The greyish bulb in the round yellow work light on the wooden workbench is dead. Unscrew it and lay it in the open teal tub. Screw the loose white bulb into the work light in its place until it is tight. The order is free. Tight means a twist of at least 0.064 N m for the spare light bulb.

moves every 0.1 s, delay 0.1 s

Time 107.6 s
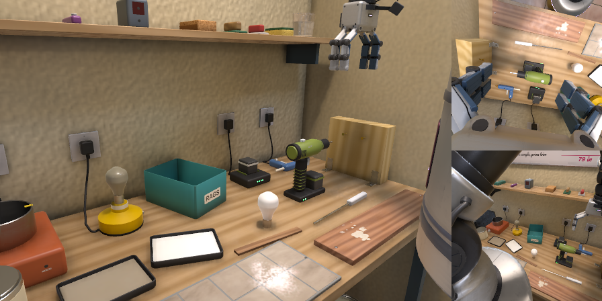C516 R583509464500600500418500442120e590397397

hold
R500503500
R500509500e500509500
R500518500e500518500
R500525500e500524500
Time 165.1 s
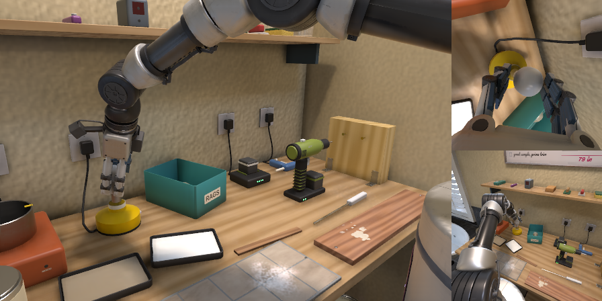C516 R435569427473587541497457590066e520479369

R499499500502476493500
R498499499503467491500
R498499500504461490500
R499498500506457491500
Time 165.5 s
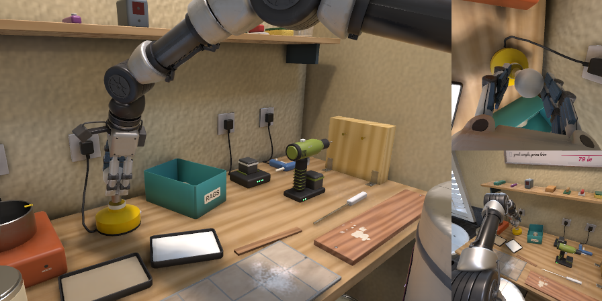C516 R435568427469589532460457581066e521478371

R500499499507454492500
R500499499508455494500
R499500500510455496500
R499500500511454497500
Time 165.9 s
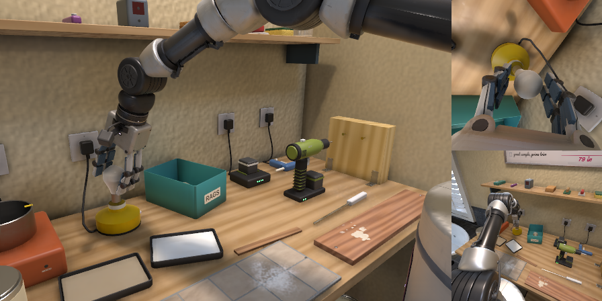C516 R434568427462590520417457536066e524478375

R500500500511454499500
R500500500511455501500
R501500501511458503500
R500500500511462505500
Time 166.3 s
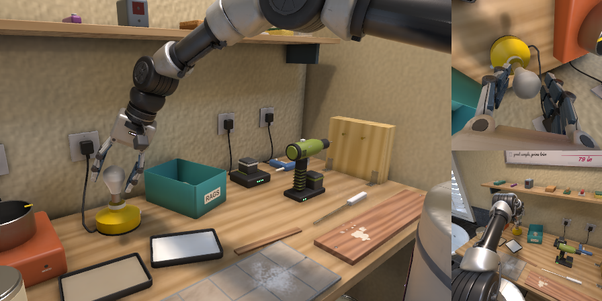C516 R434568427454589507414457474066e526479379

R500500501509471505500
R500500500506481504482
R500500500503491502500
hold
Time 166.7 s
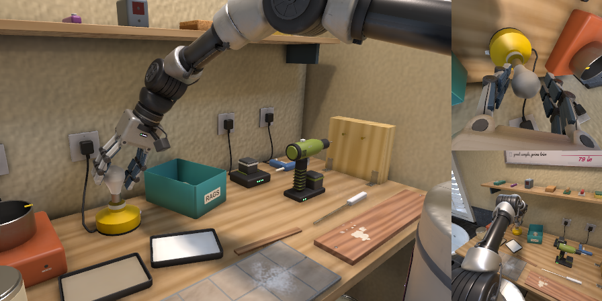C516 R434568427448585499432457440062e528480383

hold
hold
hold
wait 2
R500500500499504499500
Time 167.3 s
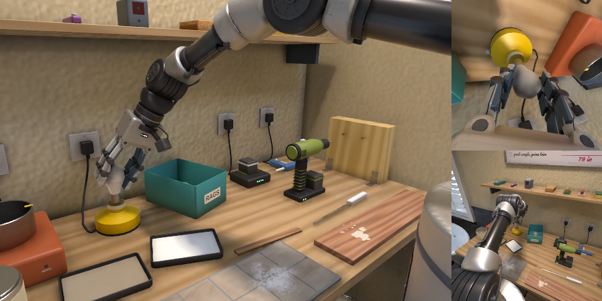C516 R434568427448585499432458440050e528480383

R499501500497510497500
R499501500494519496500
R499501500492527495500
R499501501491533496500
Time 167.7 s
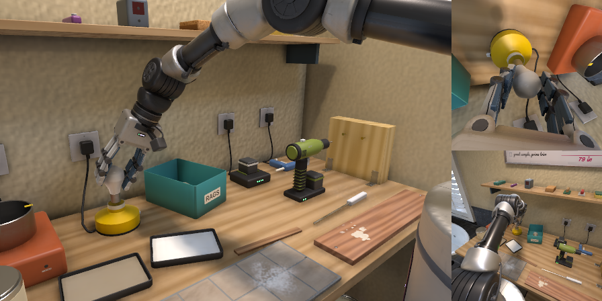C516 R434568427450587502424457451050e527480382

R499501501490536497500
R500501501489539499500
R500501501489539500500
R500501501490540502500
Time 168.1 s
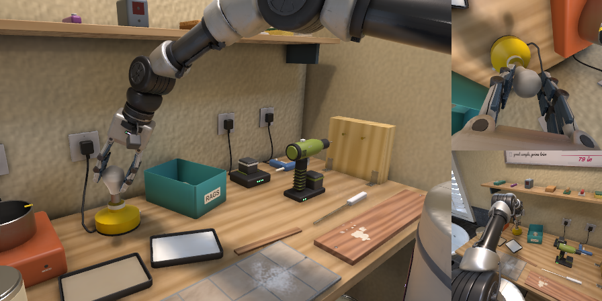C516 R434568427458590513410457500050e525479378

R500501501491540503500
R500501500491540505500
R500501500492540506500
R500501500493539507500
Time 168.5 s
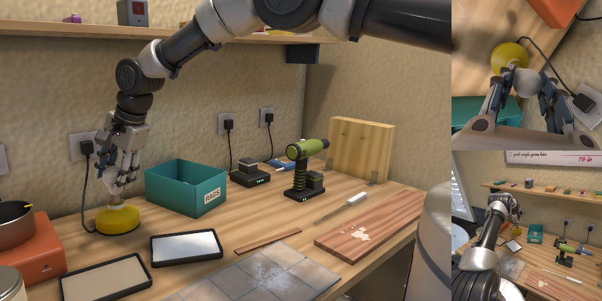C516 R434568427464590524427457553050e523479374

R500501500494539508500
R501501500496537510500
R500501499497533510500
R500501499498525508500
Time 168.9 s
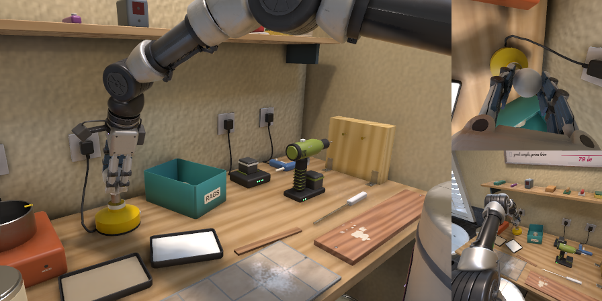C516 R434568427471589534470458586050e521480371

R500501500499517505500
R500501500500508503500
R500500500501503502516
hold
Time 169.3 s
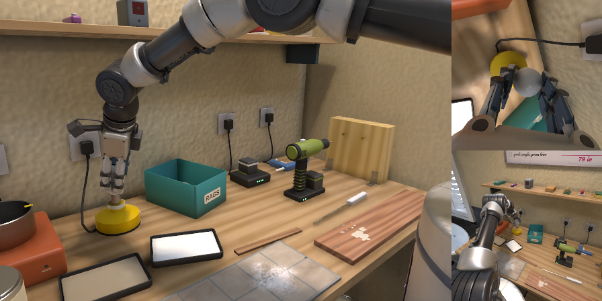C516 R434568427474588540497458591050e520480369

hold
R499500500
hold
hold
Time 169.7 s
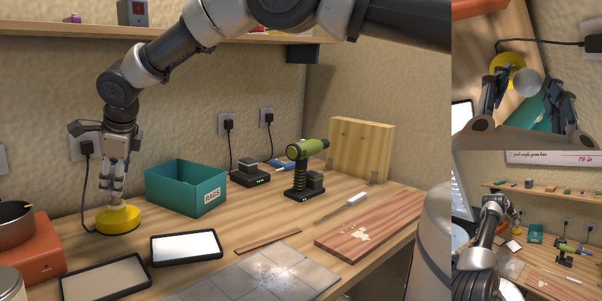C516 R434568427473587540498458590066e520479369

hold
hold
R500500500500494498500
R500499500500487496500
R500499500501476493500
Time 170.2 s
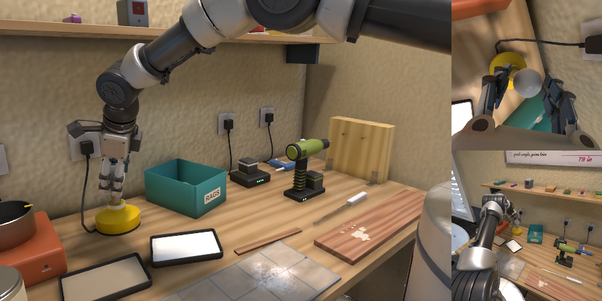C516 R434568427473588540495457590066e520480369

R500499499503466491500
R499500499505459491500
R500500500506457491500
R500500500508455492500
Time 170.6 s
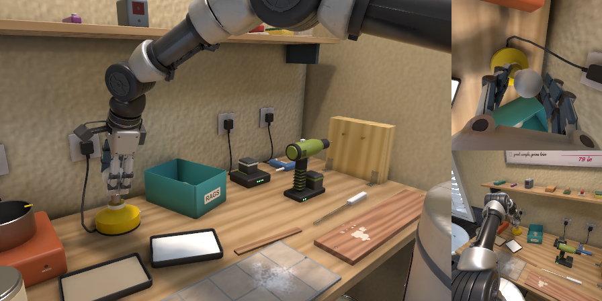C516 R434568427468590530453457577066e522478372

R500500500509454494500
R500499500510454496500
R500499500510455497500
R500500500511455499500
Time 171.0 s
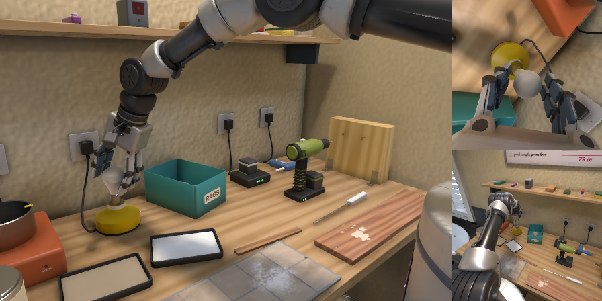C516 R434568427461590518414457528066e524478376

R500501500512456501500
R500500500512459503500
R500500500511462505500
R500500500508471505500
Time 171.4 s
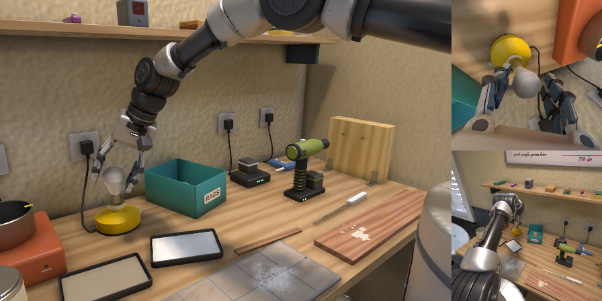C516 R434568427453588506416457466066e526479380

R500501500505481503482
R500500500503490502500
hold
hold
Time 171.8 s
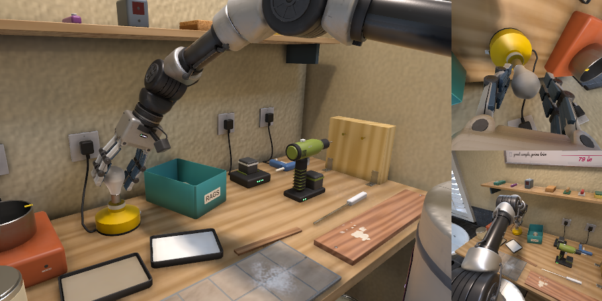C516 R434568427448585498433458439060e528480383

hold
hold
hold
hold
R499500500499505499500
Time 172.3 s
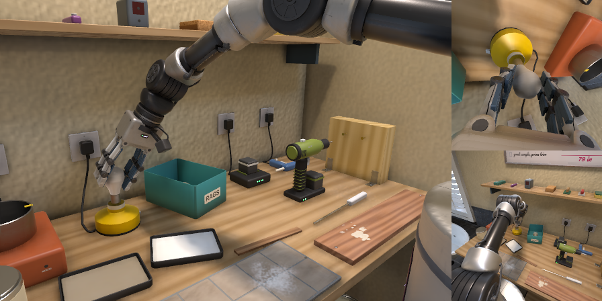C516 R434568427448585498433458439050e528480383

R499501500497510497500
R500501500494519496500
R500501500492527495500
R499501500491533496500
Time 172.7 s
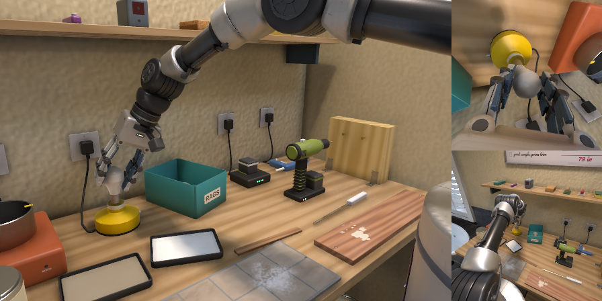C516 R434568427451587503421457456050e527480382

R499501500490536497500
R500501501489538499500
R500501501489539500500
R500501501490540501500
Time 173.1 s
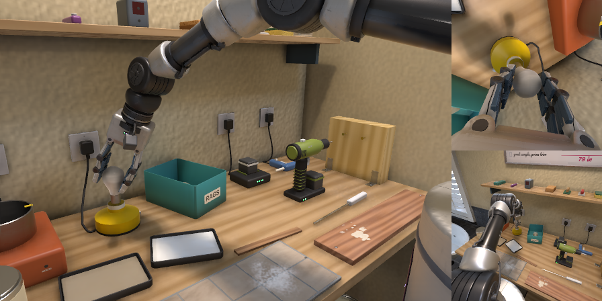C516 R434568427458590514410457506050e525479378

R500501501491540503500
R500501500491540505500
R500501500492541506500
R500501500493540507500
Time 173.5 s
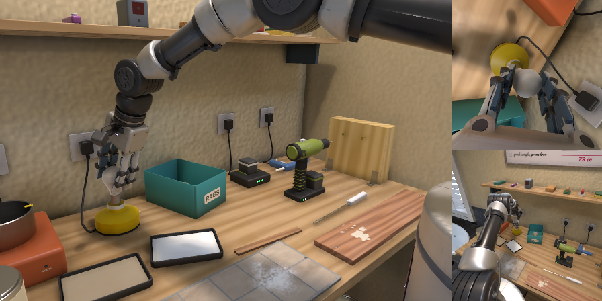C516 R434568427465590525431457558050e523479374

R500501500494539508500
R501501500495537510500
R501501500497534510500
R500500500499525508500
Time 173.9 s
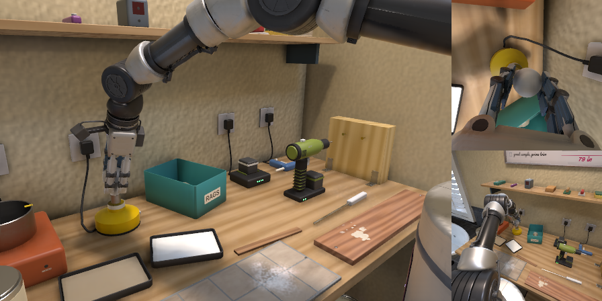C516 R434568427471589535476458587050e521480371

R500501500500517505500
R499500500500508503500
R499500500500502502516
hold
